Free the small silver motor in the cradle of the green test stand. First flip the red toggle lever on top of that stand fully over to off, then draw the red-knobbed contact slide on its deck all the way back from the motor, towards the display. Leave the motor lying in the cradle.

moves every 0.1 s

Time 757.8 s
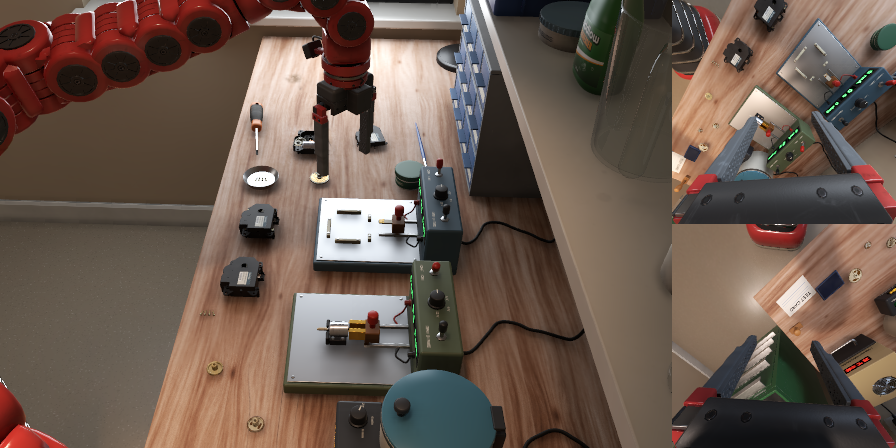C541 R454649291500600500574500567080e407580308 L505649462500600500574500567080e456584455

R497499501 L498498500500500500460
L499499499500498499460
L501501496499496499460
L504503492499492498469
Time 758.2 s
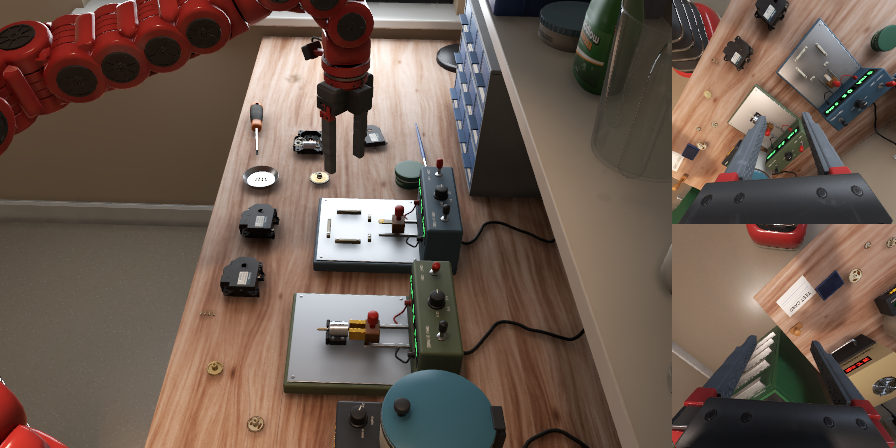C541 R454648291500600500574500567080e408580308 L505650462500600500572500569045e456584454

L507505487498488497500
R497499500 L509507483497483495500
L511509481496480494500e499510494
L512510479496478494500e498509494
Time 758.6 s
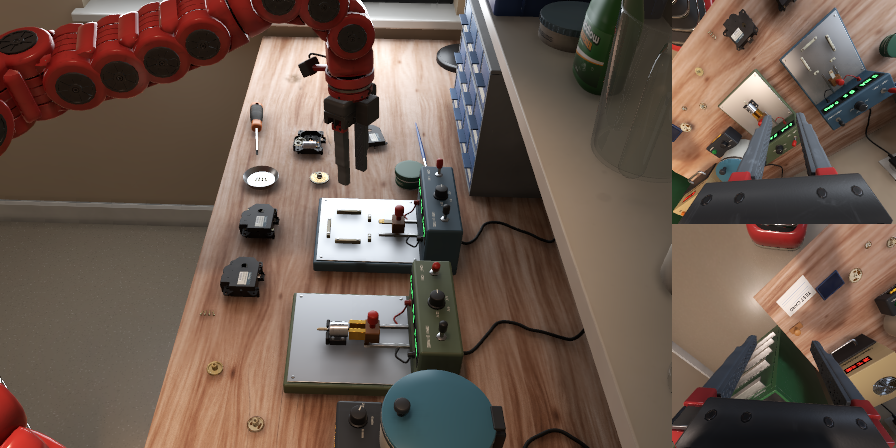C541 R454648290500600500574500567080e408580308 L509653456505600497558499581035e456588453

L512511479496477494500e499509493
R496499501 L513513478496477494500
L514514479497477493500
L513516478497477493500
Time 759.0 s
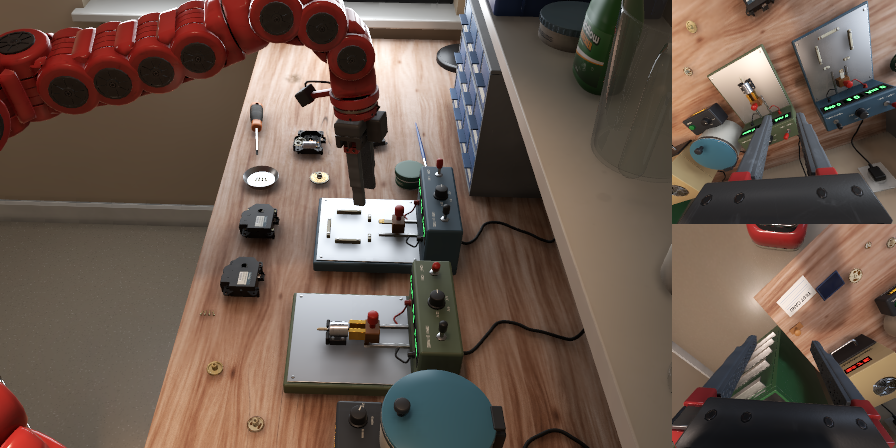C541 R454648290500600500574500567080e408579308 L513657449512599496535499593035e455591450

L513517479498477493500
L514518479499477492500
L513519480499477492500e498523480
Re498502497 L514517481500479492500e500533476
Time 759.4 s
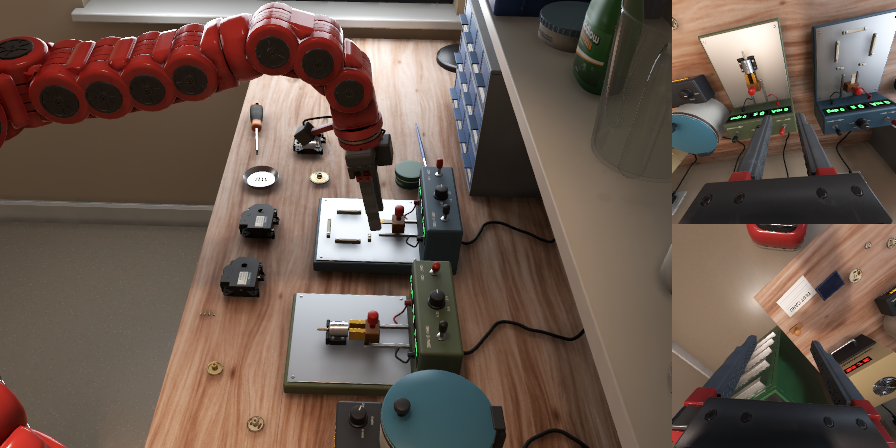C541 R454648291500600500574500567080e408579309 L518664443521598499510499599035e454597445

L511514484499482493500e502544471
L508513488500485495500e504543468
L505512490499487496500e504536470
Re499501498 L503511493500489498500e504526475
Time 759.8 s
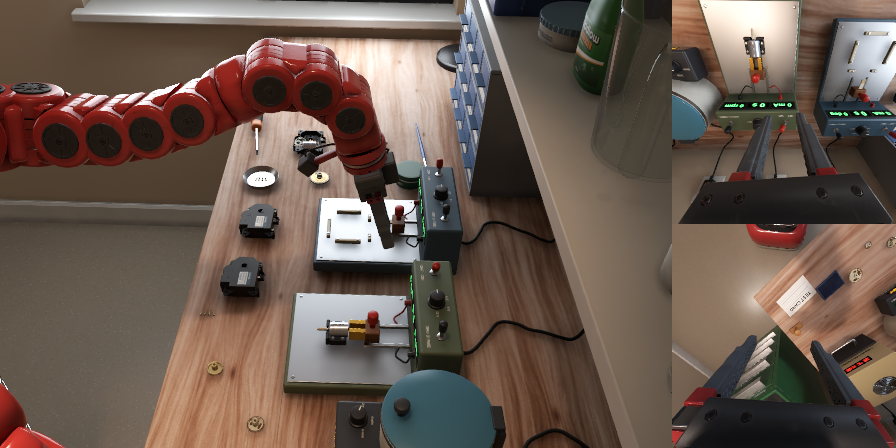C541 R454648290500600500574500567080e408580308 L521668438526596502493500600035e454609436

L501507495500492498500e504516483
Re499502498 Le503509490
hold
hold
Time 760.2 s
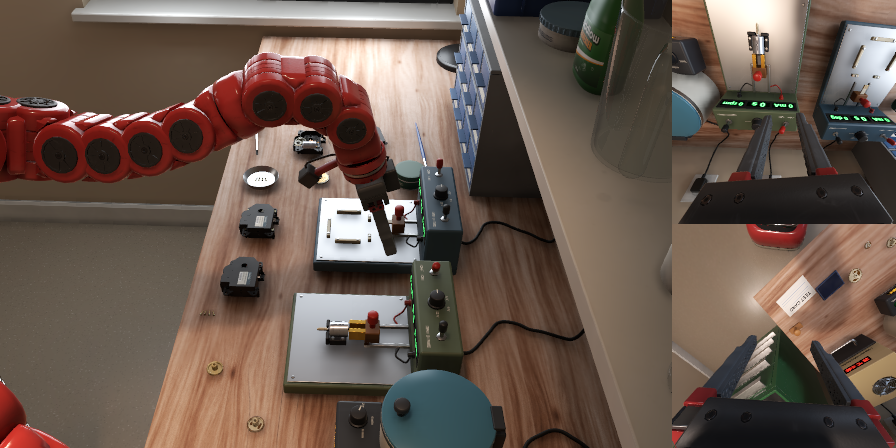C541 R454648291500600500574500567080e408580308 L522670437527596503488500599035e454614431

L499498500
hold
hold
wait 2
L498497500
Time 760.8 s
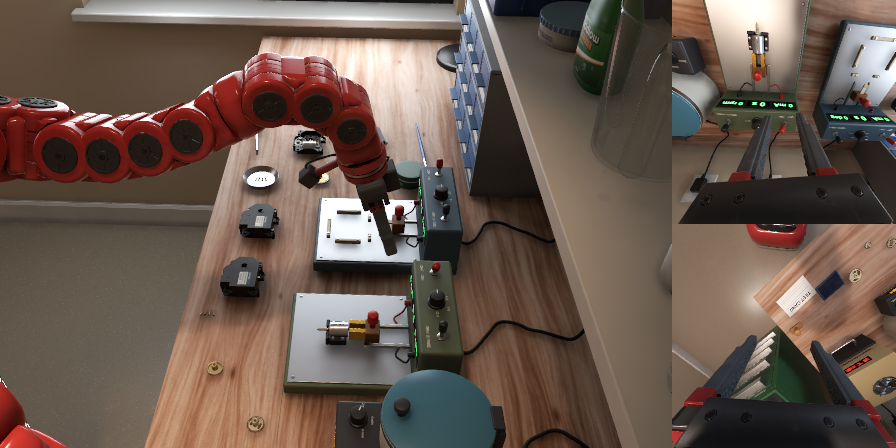C541 R454648291500600500574500567080e408580308 L522670437527596504488500599035e455614431

L497497501
hold
hold
Le502503497
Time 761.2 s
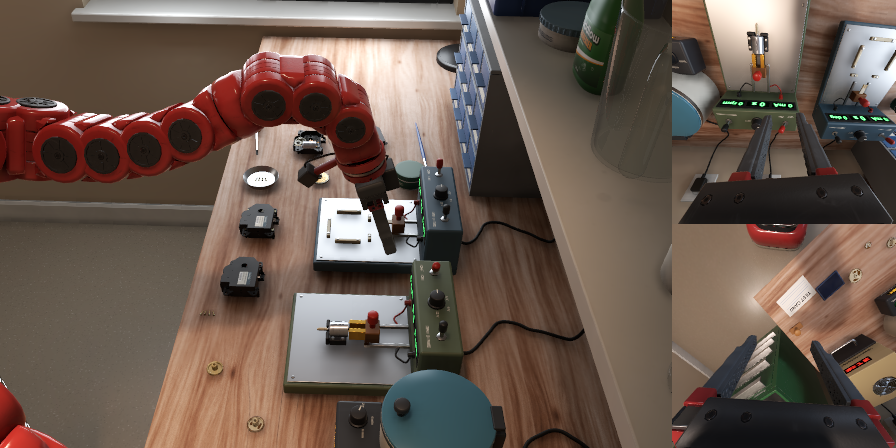C541 R454648291500600500574500567080e408580308 L522670437527596504488500599035e454613431

Re500501500 L498498500
hold
L499499500
L504502500500500498500e504507496
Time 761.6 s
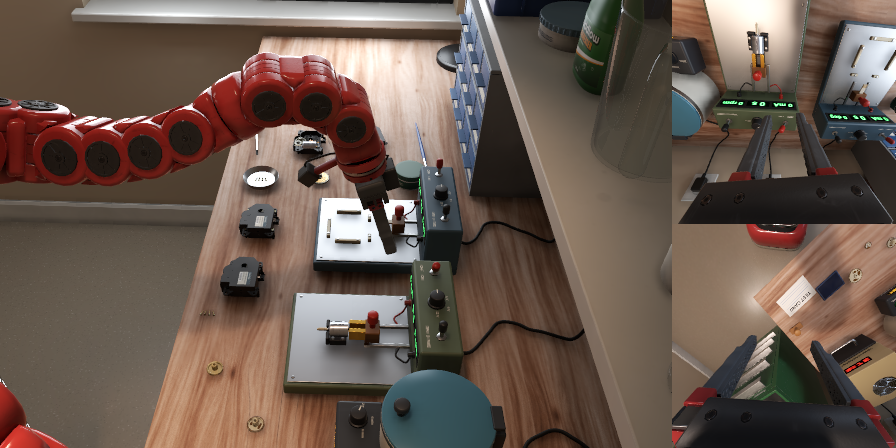C541 R454648291500600500574500567080e408580308 L522669437528596504488500599035e454614431

L512505500500500495500e507514492
Re500501499 L525512500501500491500e509524486
L536518500502500487500e510529487
L538520501502500485500
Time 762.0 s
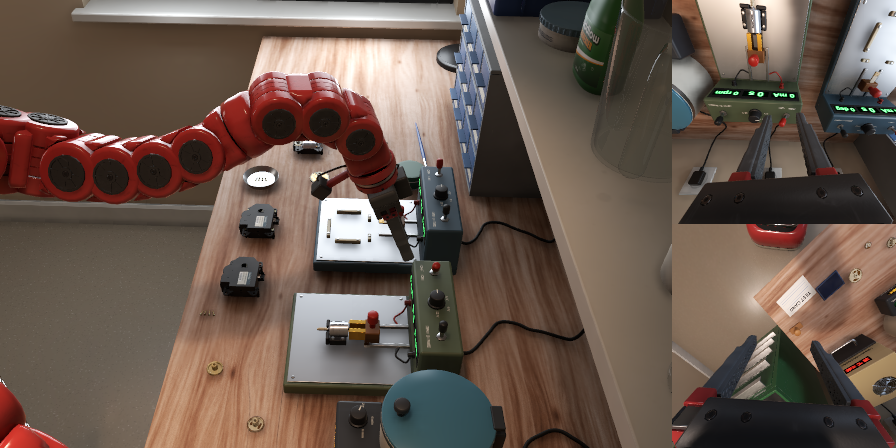C541 R454648291500600500574500567080e408580308 L530674437536593504488500599035e457620428

L535518502502500486500
L528518503502500489500
L523518501
L516519502
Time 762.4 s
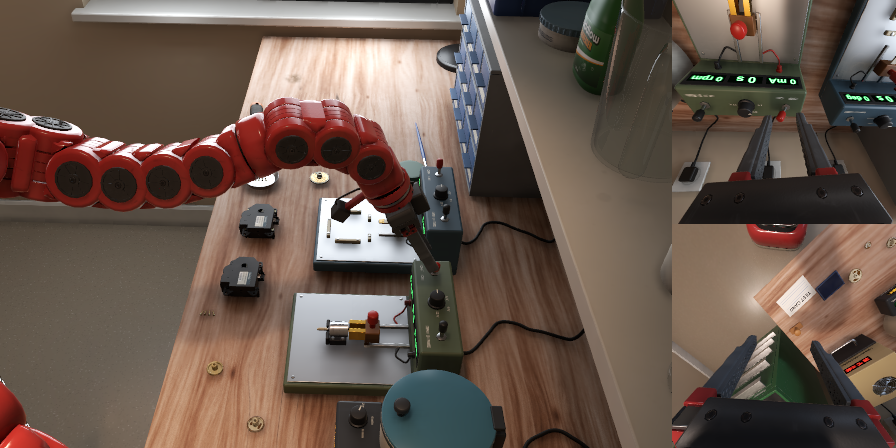C541 R454648291500600500574500567080e408580308 L540681438546589505488500599035e459625428

L512518501
L507511502
hold
L499502500
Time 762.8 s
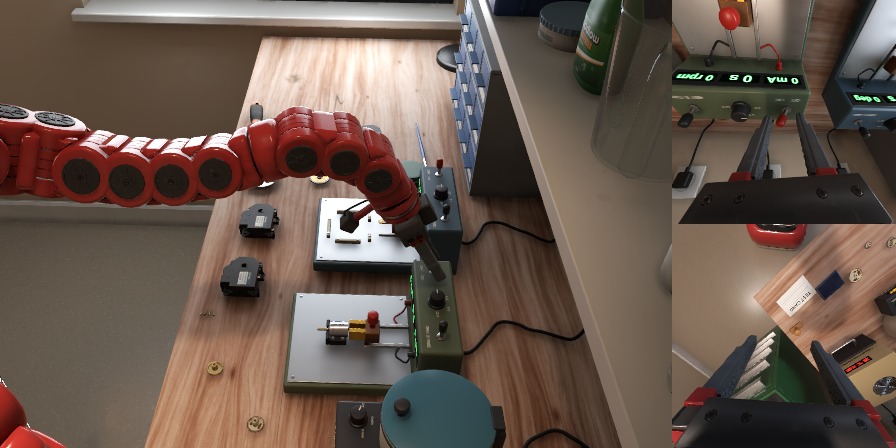C541 R454648290500600500574500567080e408580308 L543685438546588506488500599035e461626429

hold
hold
hold
L499498501
L499498503
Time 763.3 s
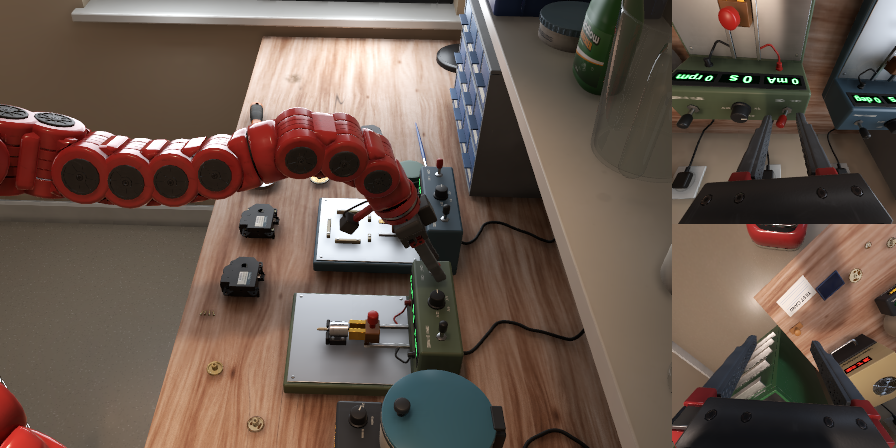C541 R454648290500600500574500567080e408580308 L543685438547588506488500599035e461627429

L499498505499499500500
L499499506
L499498506
L499498506500500500500
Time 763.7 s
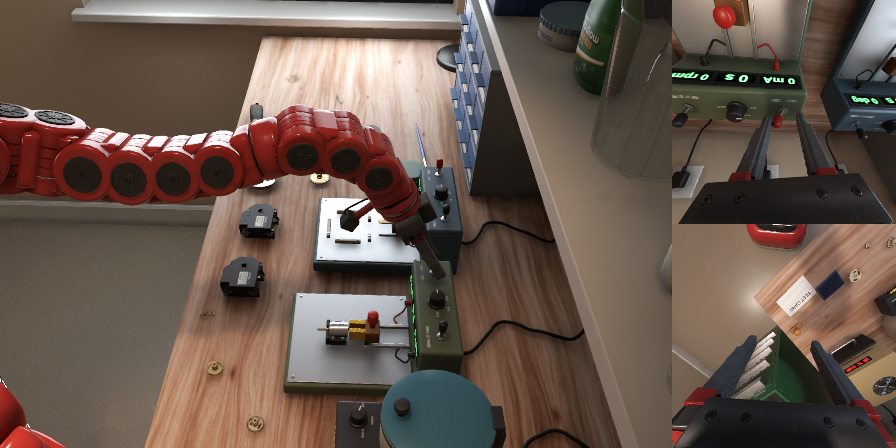C541 R454648290500600500574500567080e408580308 L543685440546588505488501599035e461626431

L499498507
L499498508
L499498507
L499498507
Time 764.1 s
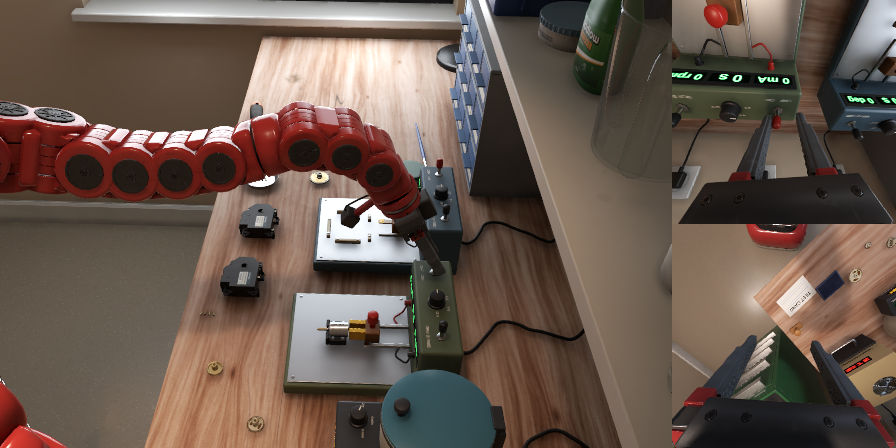C541 R454648291500600500574500567080e408580308 L543685442546589505488501599035e461626432

L499498506
L499498506
L499498505
L499498504
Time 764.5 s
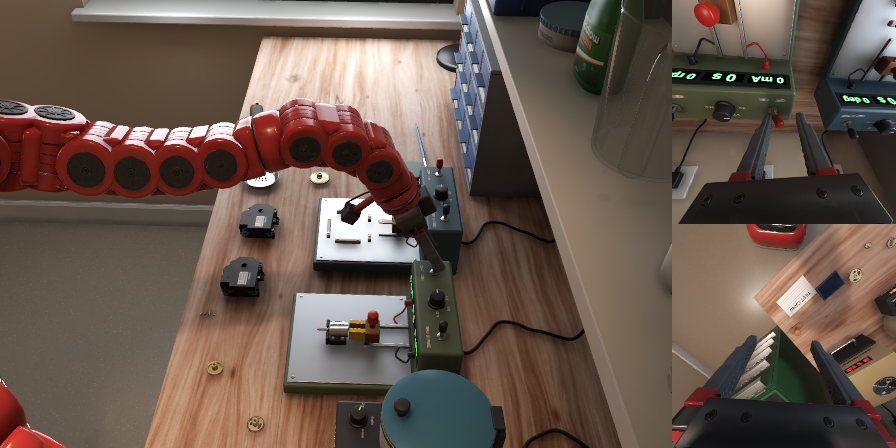C541 R454648290500600500574500567080e408580308 L543685444546588506487500599035e462625434

L498498503
L498498504
L498498505
L498498500
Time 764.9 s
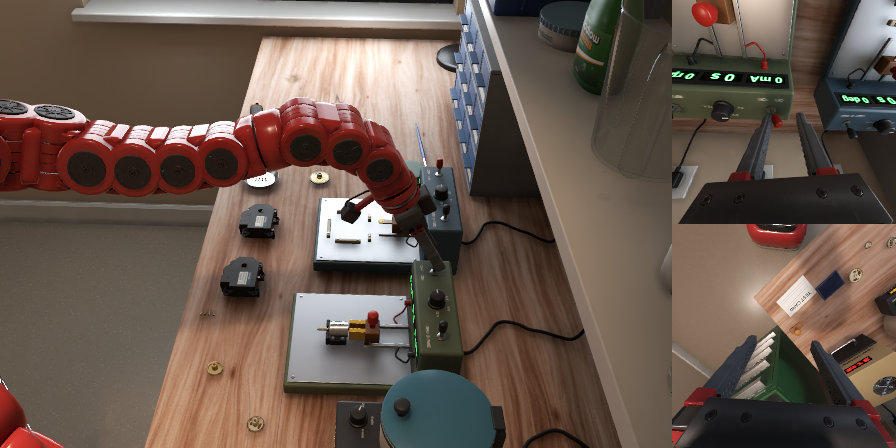C541 R454648290500600500574500567080e408580308 L543685444546589505488501599036e462625435

hold
hold
R496499501
hold
hold
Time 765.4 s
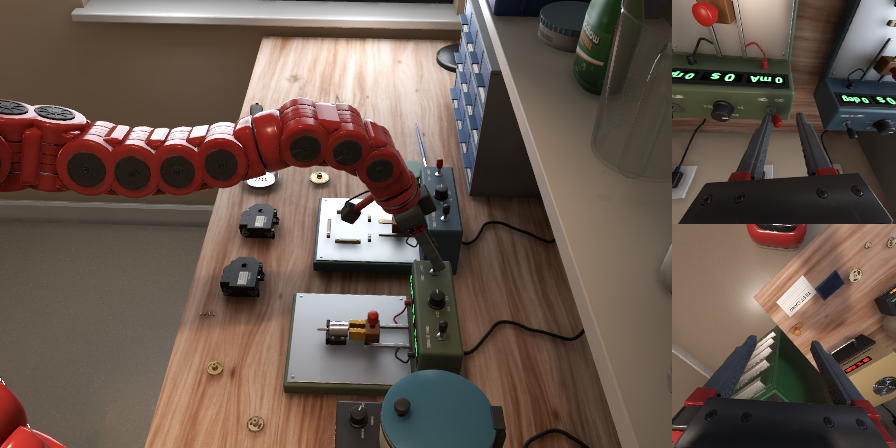C541 R454648290500600500574500567080e408580309 L543685444546588505488501599035e462625434

L495492499500500501500
L490486497500500502500
L482476494500500505500
L473470491499500508500
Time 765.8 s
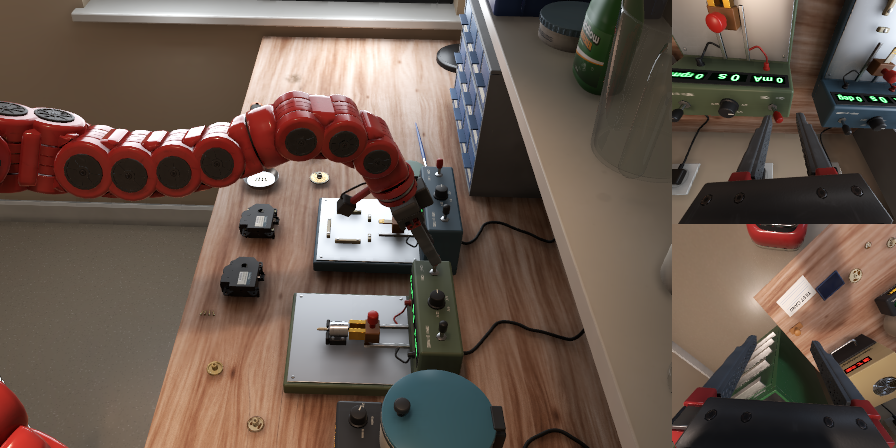C541 R454648291500600500574500567080e408580308 L540680444544590506487500599035e461624433

L463472488498500511500
R497499501 L457476487498500514500
L459483489498500514500
L467488491499501512500e498486498
